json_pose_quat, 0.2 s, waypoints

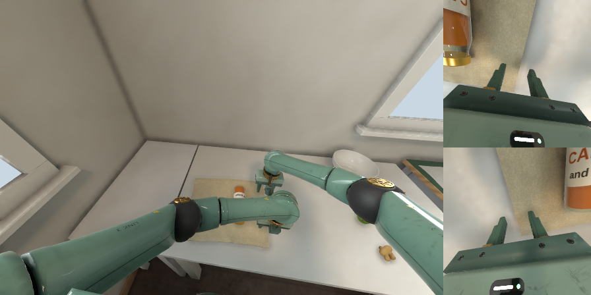R 551 -138 34, 0 2 -100, 0 100 2, 46. L 388 -138 33, 10 1 -99, 0 -100 -1, 46. Base. Head 8 42. Camera 137 12 660, 74 10 -67, 14 -99 0
{"right": {"position": [0.551, -0.138, 0.034], "rotation": [0.002, -0.001, -1.000, -0.009], "gripper": 0.046}, "left": {"position": [0.388, -0.138, 0.033], "rotation": [0.007, -0.999, 0.002, -0.052], "gripper": 0.046}, "base": [0.000, 0.000, 0.000], "head": [0.138, 0.733]}

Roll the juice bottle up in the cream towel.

{"right": {"position": [0.550, -0.136, 0.020], "rotation": [0.003, -0.001, -1.000, -0.022]}, "left": {"position": [0.388, -0.141, 0.020], "rotation": [0.025, -0.998, 0.000, -0.054]}, "head": [0.140, 0.732]}
